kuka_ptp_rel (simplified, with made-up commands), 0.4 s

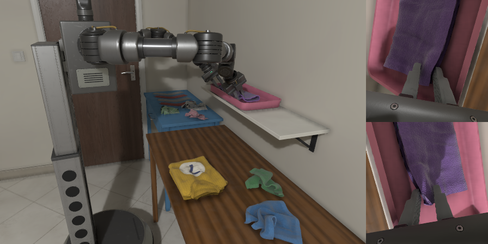R joints 91 30 -100 82 -47 -17 46, 732 -188 363, 59 22 -78, 81 -6 59, 22. L joints 92 10 -102 66 -45 -12 46, 747 26 363, 55 -30 -78, -81 6 -59, 22. Torso joints 898. Base. Camera 27 -1169 699, 35 86 -38, 93 -37 1

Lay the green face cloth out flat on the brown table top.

R: PTP_REL {A1 1.20, A2 -2.13, A3 0.76, A4 -4.58, A5 -5.45, A6 6.55, A7 1.55}
L: PTP_REL {A1 1.03, A2 -2.46, A3 0.75, A4 -6.17, A5 -5.23, A6 7.51, A7 -0.26}
